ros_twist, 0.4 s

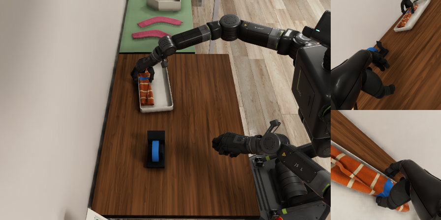R 748 -310 22, 9 1 -100, 100 3 9, 51, tips 15 13 125, 24 78 126, 6 79 125, -10 40 66, -21 39 60. L 442 186 103, 22 -15 -96, -83 50 -27, 43, tips 15 -18 124, 24 -75 125, 6 -76 125, -10 -40 66, -22 -39 59. Base. Camera 683 863 1078, -2 -68 -74, -100 5 -1

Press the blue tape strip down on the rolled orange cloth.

right_twist: {linear: {x: -0.002, y: 0.001, z: 0.000}, angular: {x: 0.00, y: 0.00, z: 0.00}}
right_gripper: {position: 0.035}
right_thumb: {thumb_x: 0.001, thumb_y: 0.005, thumb_z: 0.000}
right_index: {index_x: 0.000, index_y: -0.003, index_z: 0.000}
right_middle: {middle_x: 0.000, middle_y: -0.006, middle_z: -0.001}
right_ring: {ring_x: 0.000, ring_y: 0.000, ring_z: -0.012}
right_little: {little_x: 0.002, little_y: 0.000, little_z: -0.006}
left_twist: {linear: {x: 0.000, y: 0.000, z: 0.000}, angular: {x: 0.00, y: 0.00, z: 0.00}}
left_gripper: {position: 0.043}
left_thumb: {thumb_x: 0.000, thumb_y: 0.000, thumb_z: 0.000}
left_index: {index_x: 0.000, index_y: 0.000, index_z: 0.000}
left_middle: {middle_x: 0.000, middle_y: 0.000, middle_z: 0.000}
left_ring: {ring_x: 0.000, ring_y: 0.000, ring_z: 0.000}
left_little: {little_x: 0.000, little_y: 0.000, little_z: 0.000}
cmd_vel: {linear: {x: 0.000, y: 0.000}, angular: {z: 0.000}}
